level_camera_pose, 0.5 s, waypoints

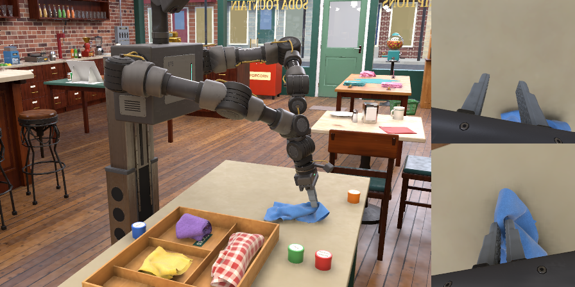R 345 598 1389, 28 96 0, -37 10 -92, 9. L 319 505 1655, 0 100 0, 73 0 -68, 40. Base. Camera 657, 0 26 96, 100 0 0
R586649597528596500463510408009 L580626664500600500573500432040 B500500500

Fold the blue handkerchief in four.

R586649597528596500463510408030
